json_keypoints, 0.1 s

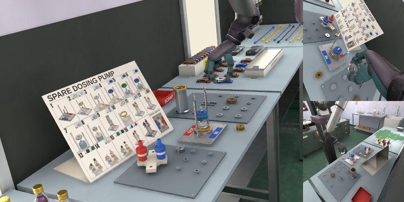R 448 -110 978, 2 -4 -100, 86 51 0, 34, tips 15 22 124, 24 70 125, 6 72 125, -10 42 56, -22 42 51. Base. Camera -13 1119 1369, 50 -80 -32, -86 -49 -13
{"arm": {"points": [445.1, -105.3, 1097.5, 424.5, -123.5, 977.7, 470.7, -95.8, 977.6], "thumb": [14.9, 21.9, 124.3], "index": [23.9, 70.0, 125.0], "middle": [6.2, 71.5, 125.4], "ring": [-10.3, 42.1, 56.1], "little": [-22.0, 42.1, 50.9]}, "base": [0.0, 0.0, 0.000]}

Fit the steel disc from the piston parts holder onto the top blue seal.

{"arm": {"points": [467.8, -38.5, 1107.0, 455.1, -53.6, 987.0, 485.5, -28.6, 987.1], "thumb": [15.2, 32.3, 122.2], "index": [23.4, 65.1, 124.1], "middle": [5.9, 65.2, 123.1], "ring": [-10.6, 42.3, 56.0], "little": [-21.3, 41.3, 51.5]}}
